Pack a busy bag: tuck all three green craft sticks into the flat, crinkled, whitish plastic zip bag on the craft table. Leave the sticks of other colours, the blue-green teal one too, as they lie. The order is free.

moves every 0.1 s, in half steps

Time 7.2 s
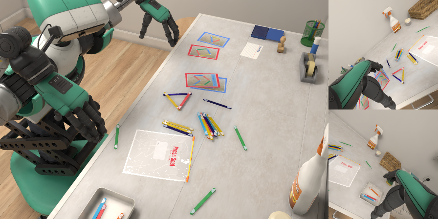C543 R455636384500600500593500463096t515488623i521606624m504606625r487607622l472604602e377650377 L498650501500600499407500537096t515512623i521394624m504394625r487393622l472396602e484637588

hold
Rm500498500
Ri498500500m500481499r500489501l500498501
Ri496500500m500456485r500458494l502476507
Ri495500500m502445462r502437467l506446496
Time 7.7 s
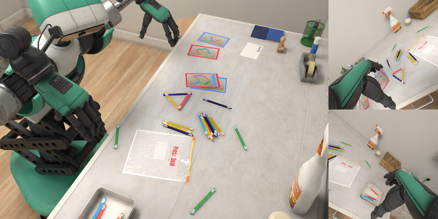C543 R455636384500600500593500463086t515488623i518605624m504572617r487577620l473589608e377650377 L498650501500600499407500537096t515512623i521394624m504394625r487393622l472396602e484637588

Rm502459456r503449447l507439468
Ri498500500m502482469r502477457l505461455
Rl501489465
Rm500499494r500500496l500500486
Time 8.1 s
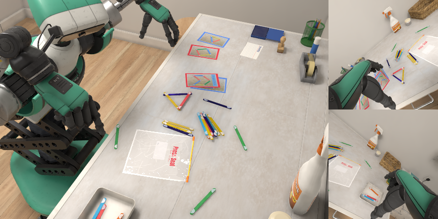C543 R455636384500600500593500463072t515488623i516605624m506543578r490539571l478538564e377650377 L497650501500600499407500537096t515512623i521394624m504394625r487393622l472396602e484637588

Rm500500495r500500498l501500496
Rr500500498l501500498 Lt507496501i500497499m500499500
Rm500500499r500500498l501500498 Lt537473501i501491496m500491499r500496499
Rr500500498 Lt558443487i503475486m500478495r498487495l497496497
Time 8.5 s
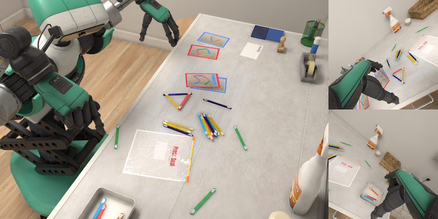C543 R455636384500600500593500463072t515488623i515605624m506543574r490539568l479538561e377650377 L497650501500600499407500537095t539498625i522389622m504388625r487391621l472395602e484637588

Rr500500498l500500499 Lt550418467i505470479m500461483r496472485l494491493
Lt510413453i505472478m500465479r496469480l490484486
Rr500501499l500501499 Lt485439464i503484485r497479484l491484485
Rr500501499 Li501495495m500491491l494492492
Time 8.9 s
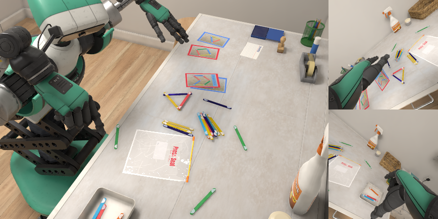C543 R455636384500600500593500463072t515488623i515605624m506543575r490540567l479539560e377650377 L498650501500600499407500537035t566404579i527358600m504349604r483358601l462381590e484637588

Lt490491495i500499499m501499499
Lt496503506i501510509m500523517r500512510l499501501
Lt491511513i502515513m501581519r503560521l503526513
Lt483517516i502527518m501607480r507598493l512566505
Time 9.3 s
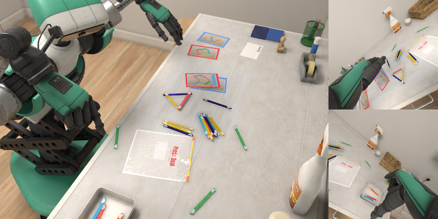C543 R455636384500600500593500463072t515488623i515605624m506543575r490540566l479539560e377650377 L497650501500600499407500537005t554407587i528370611m505404626r484397620l464398601e484637588

Lt476517511i502520512m501581443r507586451l516577471
Lt481510504i501514507m501532445r505543440l510550452
Lt490506501i500506503r501507463l507515463
Lt497503502m500499493
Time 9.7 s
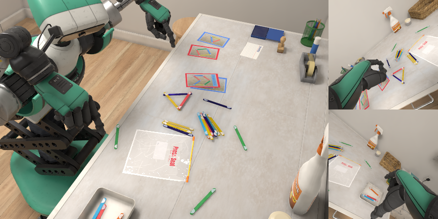C543 R455636384500600500593500463072t515488623i515605624m506543575r490540566l479539560e377650377 L497650501500600499407500537000t532420594i529389621m506460566r490463561l478463559e484637588

Lt500503502m500500497r500499496l501499495
R505514505500494500500t500506501i500495501 Lt500502500l500499496
R512536510500482500500t500511501i500489501 Lm500500499r500500499
R517554517500464500500t500512501i500488501
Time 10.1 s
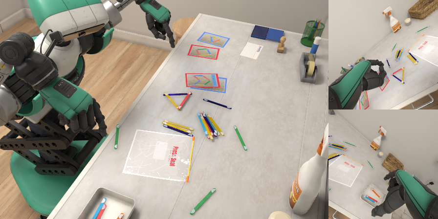C543 R457641386500600500596500471059t515496624i516597625m506543575r490540566l479539560e376652377 L498650501500600499407500537000t532422594i529390622m506460564r490462558l478462555e484637588

R519558521500448500500t500511499i500487495
R520560526500434500500t500511493i500487487
R521564530500424500500t500512485i500487483
R520566536500418498500t501511484i501490488
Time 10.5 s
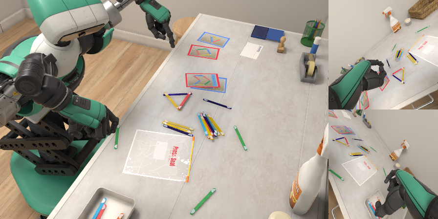C543 R461654391499600499598501520034t516512614i516579610m506543575r490540566l479539560e373657377 L498650501500600499407500537000t532422594i529390622m506460564r490462558l478462555e484637588

R518564538502416498500t501509489i501490495
R517560542502416498500t501512495i501490499
R517558545500414500500t501510498i501490500
R512554547500414500500t501511499i501495500e538496494
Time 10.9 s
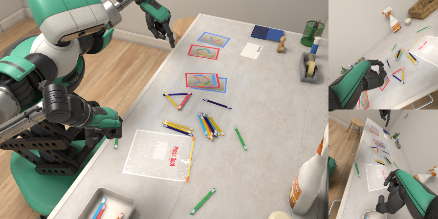C543 R465667400500600499569501573016t517524606i517567608m506543574r490540566l479539560e377659376 L498650501500600499407500537000t532422594i529390622m506460564r490462558l478462555e484637588

R510552546500416500500t500502500i500499499e546494494
R510548546502416500500t500502499i501493497m500500498r500500498l500500498e553492497
R508550548502416500500t500496500i500498500m500501500r500500499l500500499
R508544548500416500500t500502500l500500501
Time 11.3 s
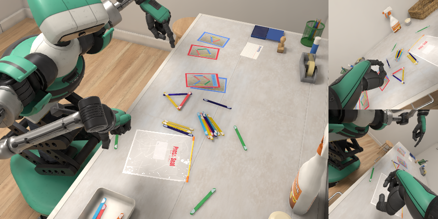C543 R467677410500600500515500599013t517526606i518563607m506543574r490540565l479539559e388658375 L498650501500600499407500537000t532422594i529390622m506460564r490462558l478462555e484637588

R504544547500416500500t501506499i501496499m500501500l500500501
R504540547500416500500t501515495i502487494m500500497r500501498l500501498 L498498502
R502540545500416500500t500501500i499500500m500500501r500500501l501500500e571502512
R503540543500416500500i499506502r500500501e574496519
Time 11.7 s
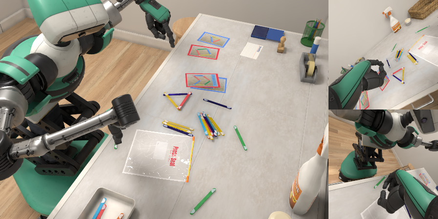C543 R467686419500600500455500589002t518534604i519558606m506544573r490540565l479539559e403659377 L497650501500600499407500537000t532422594i529390622m506460564r490462558l478462555e484637588

R501538541500416500500m500500502l500500501
R499534538500416500500
R496538536500418500500e563500525
R498534532500420500500e552472527
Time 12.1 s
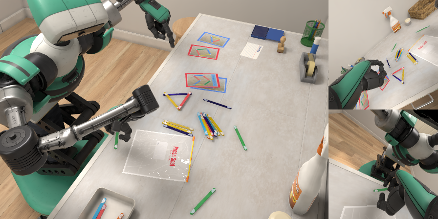C543 R467694427500600501412500548010t517530606i518564607m506544574r490540566l478540559e417659382 L497650501500600499407500537000t532422594i529390622m506460564r490462558l478462555e484637588

R500530526498424500500e540454527
R497526520498432500500l501499500e530454525
R495524515500442500500e525466522
R496526513500458500500e517474517
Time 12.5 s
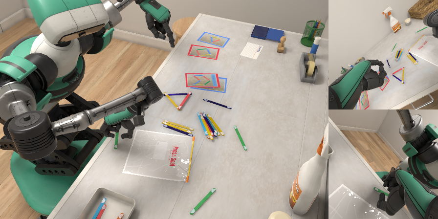C543 R467700431500600500400500503010t517530606i518564607m506544574r490540566l479539559e424651387 L497650501500600499407500537000t532422594i529390622m506460564r490462558l478462555e484637588

R496534511500476500500e510480512
R497530508500488500500e503484507
Re499486504
R498502502
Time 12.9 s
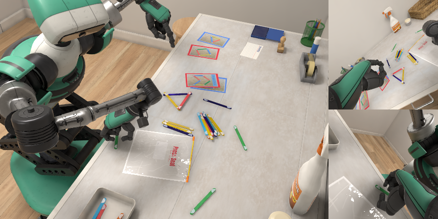C543 R466705432500600500400500495010t517530606i518564607m506544574r490540566l479539559e426647389 L497650501500600499407500537000t532422594i529390622m506460564r490462558l478462555e484637588

hold
R500500500
hold
hold
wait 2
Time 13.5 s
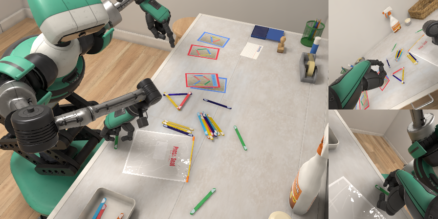C543 R466705432500600500400500495010t517530606i518564607m506544574r490540566l479539559e426647389 L497650501500600499407500537000t532422594i529390622m506460564r490462558l478462555e484637588

R496502501
R492506501
R490506500
R490506500
